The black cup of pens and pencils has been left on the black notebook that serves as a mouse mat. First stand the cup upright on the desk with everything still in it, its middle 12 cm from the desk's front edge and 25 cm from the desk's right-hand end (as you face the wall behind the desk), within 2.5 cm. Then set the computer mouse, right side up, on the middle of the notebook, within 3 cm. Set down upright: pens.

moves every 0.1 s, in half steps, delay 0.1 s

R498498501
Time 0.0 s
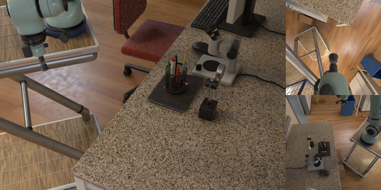C542 R425666465509599493510492401040e425560544

R504508507502498496500
R517526515507494493500
R532544522511492488500
R543558529513488484500
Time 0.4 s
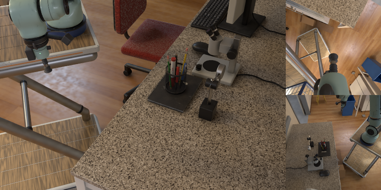C542 R427670467512599497513496401040e425561542

R549568534515486480500
R554572538518486476500
R557572541517486474500
R558570543517486474500e480538438
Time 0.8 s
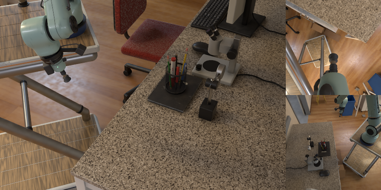C542 R439686475527596511523505403040e425566531

R560566546517486472500
R561562551516488470500
R564556553516490470500
R564552553515492468500
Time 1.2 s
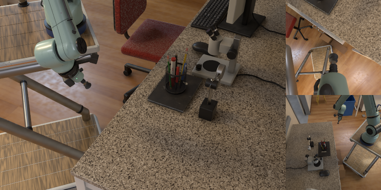C542 R453701485545586526534511407040e421575518

R564546553514494467500
R567538554513496465500e458566441
R569530553513498465500e454570442
R568524551510502464500
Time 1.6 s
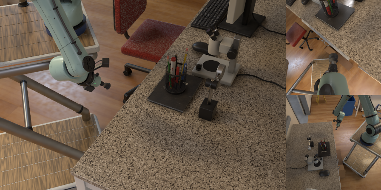C542 R469710497563569537541511409040e415588504

R568520548510504464500
R567514546510504464500
R567504542508506466500
R565496536508510466500
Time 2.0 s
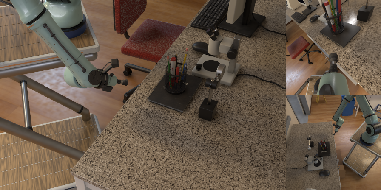C542 R485715507579547539541506409040e405606493

R561492529507512467500e447604468
R554490524506512469500e449604474
R548488521505512475500
R540488517504510478500
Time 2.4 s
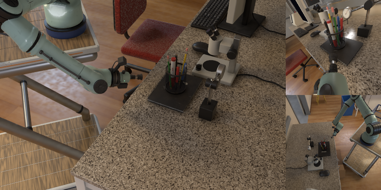C542 R498713512591525534534502406040e395627486

R533490514504508481500
R526492509503508486500
R517492508501506490500
R511494505500504493500
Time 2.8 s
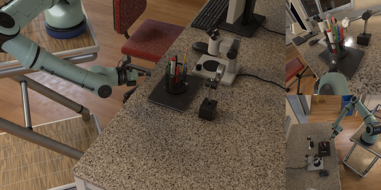C542 R505711515595513528528500404040e391643484

hold
R501498502
R499498503502500499500
hold
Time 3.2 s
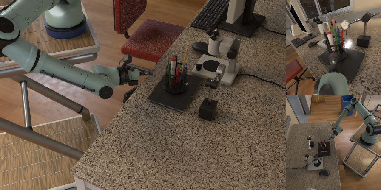C542 R507711515596511527527500404040e390647484

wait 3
R497496502
hold
hold
R499500503
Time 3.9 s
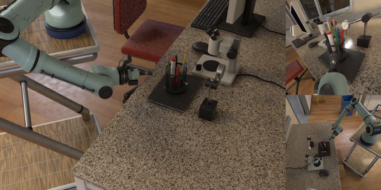C542 R506711515596510527527500404040e389648484

R508510502499500496500
R521520503502500492500
R529528504503500491500
R535532505503500491500
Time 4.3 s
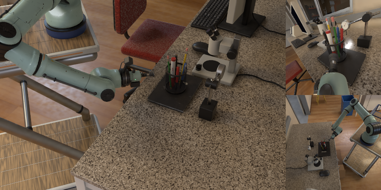C542 R509713515596507527527500404040e391653483

R538528506502500492500
R536518507500500493500
R526508507
R519502507
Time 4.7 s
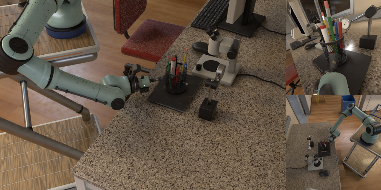C542 R517719516596501528528500404040e398665482

R512500504
R508498504502500499500
R505496504
R505496504
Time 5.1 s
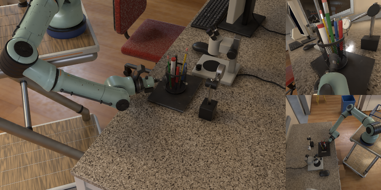C542 R520720517596500528528500404040e401667481

hold
hold
R498498501500500500460
hold
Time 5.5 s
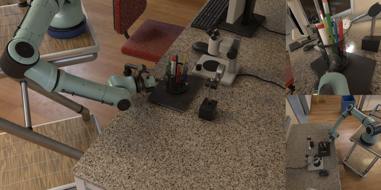C542 R521720518596500528528500404040e401667481

R499498503
hold
hold
hold
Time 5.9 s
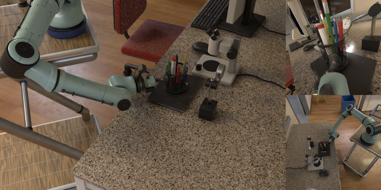C542 R521720518596500528528500404000e401667481

hold
hold
R495488496
R489478488500502500500
R483474475500504500500e473480503
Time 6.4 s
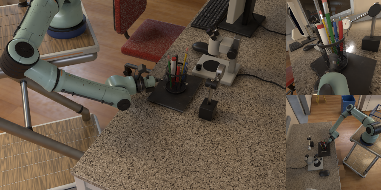C542 R521719517596500527527500404000e401666481

R474476462499506498500e467476505
R464484447499510498500
R458492437500514500500
R452496429500516500500
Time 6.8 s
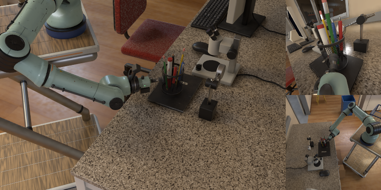C542 R516715509597500523523500403000e394661482

R449498424502516499500
R448498422499516498500
R447500420499516498500
R448500422500518500500
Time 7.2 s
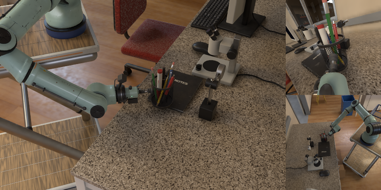C542 R505715492599500511511500401000e384656485

R448500422500518500500e462492516
R451504427500516500500e468498514
R457510435500512500500e478502510
R466520448500510500500e489510505
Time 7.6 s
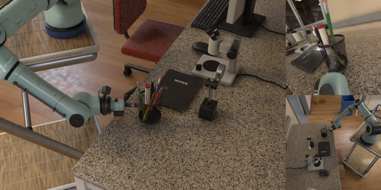C542 R493716475600500498498500400000e377653488

R474526462e497516502
R483524475499504498500e500518500
R490520485e502514499
R496514493e502510499
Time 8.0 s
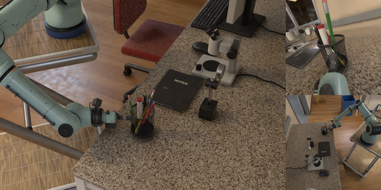C542 R487721465600500493493500400000e375656489

R496510498500500500530e502508499
Re500504500
hold
hold
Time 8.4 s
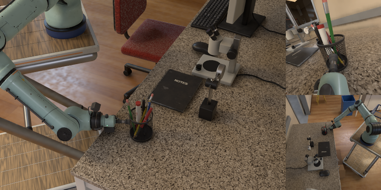C542 R486723464600500493493500400000e376658488

R498498501
hold
hold
hold
R476494504501500504500
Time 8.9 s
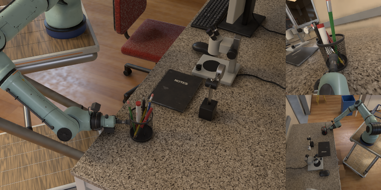C542 R486724464600500493493500400040e376658488

R454490507500500507500
R442484522502502513500
R450480541504504521500
R493476562503506527500
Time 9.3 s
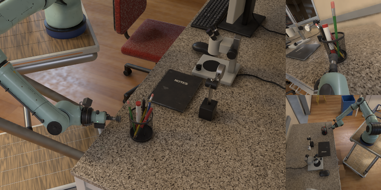C542 R477721467599508491491500400040e371650491

R538474575504508528500e486472512
R548478569505506526500e486502507
R538482554503504519500e481526508
R534484547503506515500e473552511
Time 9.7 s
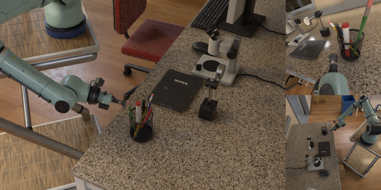C542 R484717481595528487486502401040e366644494

R532484548503504515500e483552507
R531484547503502515500e523492487
R532486544502502513500e570426468
R529490540502504513500e595400465
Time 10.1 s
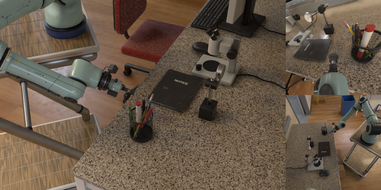C542 R491714492591539486483502401040e365649494

R531488542503506515500
R543484560502508518500
R556482580503510522500
R560484590504510524500e692388514
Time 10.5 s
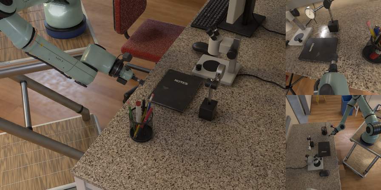C542 R500711503584551483479502402040e391625488

R558486591504510521500e698396541
R557490592502508518500e699404567
R554492591501508516500e686416587
R544496576502508511500e662426606
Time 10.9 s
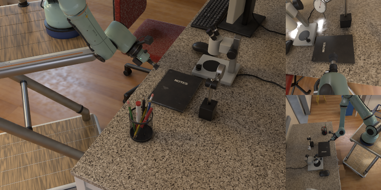C542 R514709523574564479472501404040e434602495

R533498560502506506500e643432623
R527498552502504506500e626440637
R526498550500504507500e612448649
R526498550e599462655
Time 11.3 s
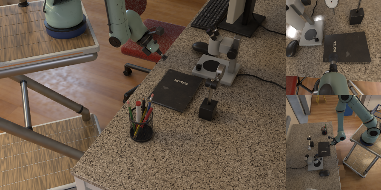C542 R521709536570568477468501405040e466588521

R526500550501504504500e586476657
R525500551501504504500e571486657
R525502551501504504500e557494657
R527504554499504503500e547506661
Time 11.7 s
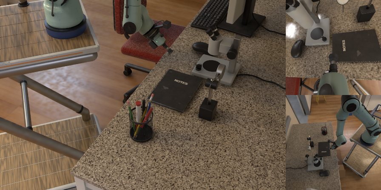C542 R527709546568570476466501406040e485582555

R527504559499504503500e537514663
R527504559499504503500e522520659
R530508567499504503500e511530664
R538508578499506503500e496538671
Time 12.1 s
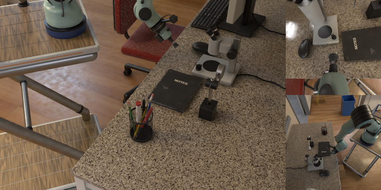C542 R534711558566571475463501407040e493584589

R541508586498506501500e482542664
R541508586498506501500e472542642
R538510583500506500500e469538615
R535508573500506500500e473532585
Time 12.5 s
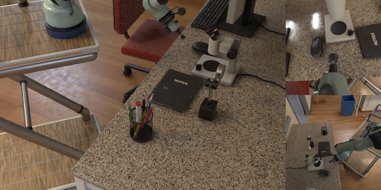C542 R544713577564572472459500409040e490593623

R528506560e476524562
R522504548500504500500e481518544
R516502538e486516533
R509502525e490512524
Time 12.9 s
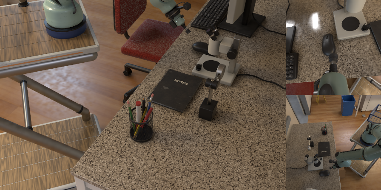C542 R550715589563572470456500410040e485598638

R506500513e494508513
Re497504507
hold
hold
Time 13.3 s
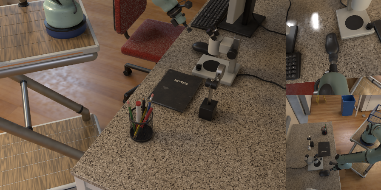C542 R551715592563572469456500410040e484600641

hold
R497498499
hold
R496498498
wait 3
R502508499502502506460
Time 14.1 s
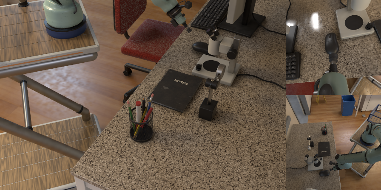C542 R551715592563572470456500410040e484600641

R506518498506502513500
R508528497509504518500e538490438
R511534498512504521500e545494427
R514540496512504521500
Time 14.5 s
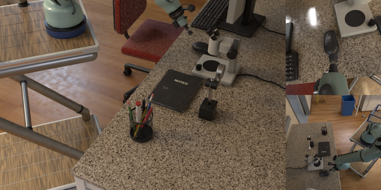C542 R552719591556578471454500411000e489599633

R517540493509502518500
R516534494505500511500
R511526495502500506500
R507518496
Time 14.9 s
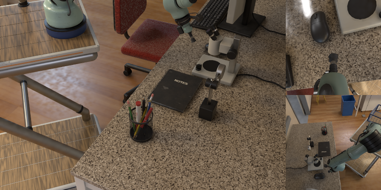C542 R556728590545586476453500412000e499600618

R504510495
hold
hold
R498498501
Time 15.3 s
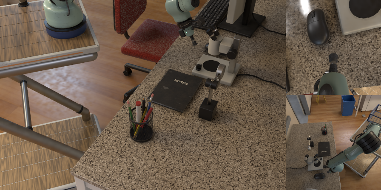C542 R558731590544587476453500412000e501603615

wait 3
R514490500
R533482499
R548482499502502499500
R552486499
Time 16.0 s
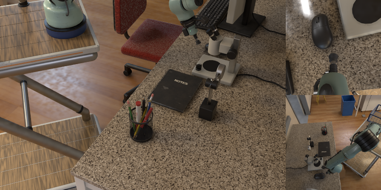C542 R563729589544587476452500412000e502602612

R541500497500500500500
R527512497e518520473
R516514494
R508510494
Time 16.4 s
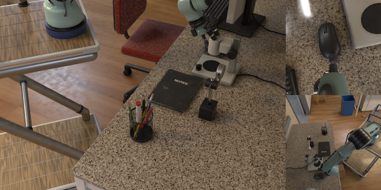C542 R571730589544587476452500412000e506605604

hold
hold
R486488504
R471472510
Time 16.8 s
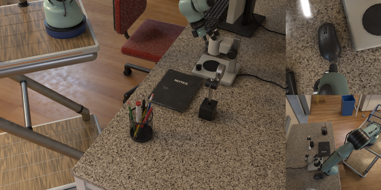C542 R572731588544587476452500412000e507606603

R452456511
R435450503
R418454485
R408466467
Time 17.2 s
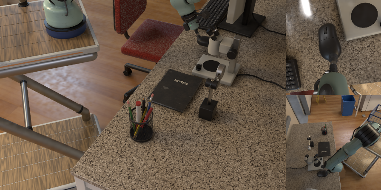C542 R560722590544587476452500412000e500597608

R404480454
R406488442500498500500
R412492434e487496523
R419494426e500504507
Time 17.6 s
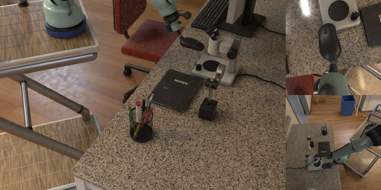C542 R539718579544587477453501412000e492591617

R433498415
R445502407
R458504398
R470506395
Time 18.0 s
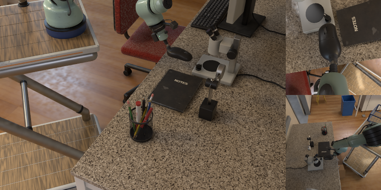C542 R525718560544587477453500412000e494593615

R478510392
R484512393
R487520405
R488526421
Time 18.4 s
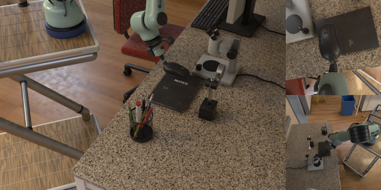C542 R521721536544587477453500412000e504599600

R490526442
R493524461e522538476
R496516479
R498508489500500500530
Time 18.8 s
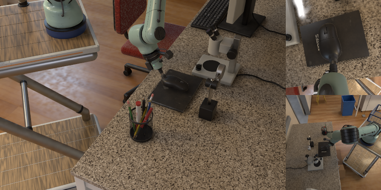C542 R519727525544587477453500412000e510609589

R498504497
hold
R497500499
hold
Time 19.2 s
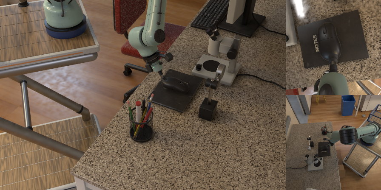C542 R519728524544587477453501412040e511610588

hold
hold
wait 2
R499498503
hold
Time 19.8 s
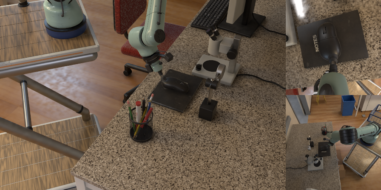C542 R519728524544587477453500412040e511610588

hold
hold
R492484506
R484468508499500498500
R479454509498500497500
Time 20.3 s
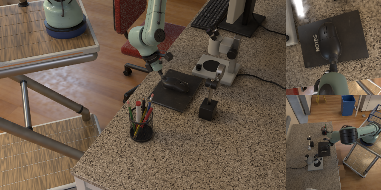C542 R519727525544587477453500412040e511609589

R478444510497500495500
R481440511497500495500
R484444508497500495500e468454517
R489456505498500494500
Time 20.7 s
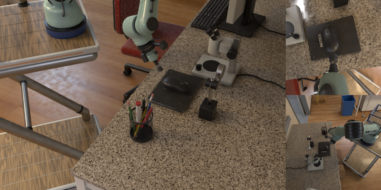C542 R515716527547585475453500412040e504598591

R493470504498500494500
R494484502
hold
hold
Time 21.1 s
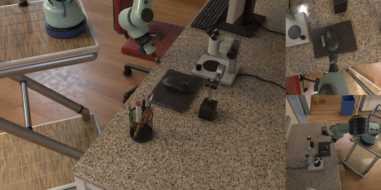C542 R513709528550583474453500412040e500593593

hold
hold
hold
hold
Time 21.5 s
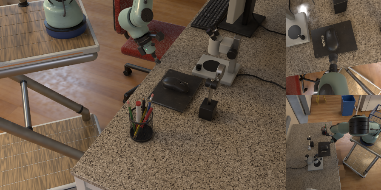C542 R513709528549583474453500412040e500593593

hold
hold
hold
hold
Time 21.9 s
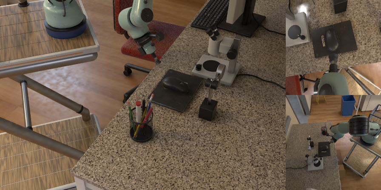C542 R513709528549583474453500412040e500593593

done
